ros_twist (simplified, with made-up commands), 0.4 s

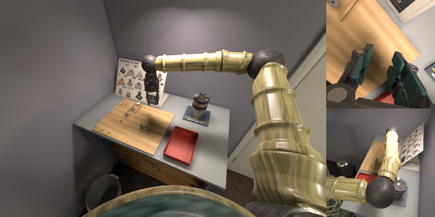R 736 -93 1030, -1 0 -100, -11 -99 0, 38. Base. Head -13 43. Camera 131 -19 1522, 71 -16 -68, -23 -97 0

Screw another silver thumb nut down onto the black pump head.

twist: {linear: {x: 0.051, y: 0.216, z: -0.086}, angular: {x: -0.01, y: 0.00, z: 1.70}}
gripper: {position: 0.038}
cmd_vel: {linear: {x: 0.000, y: 0.000}, angular: {z: 0.000}}
head: {pan: 0.00, tilt: 0.00}
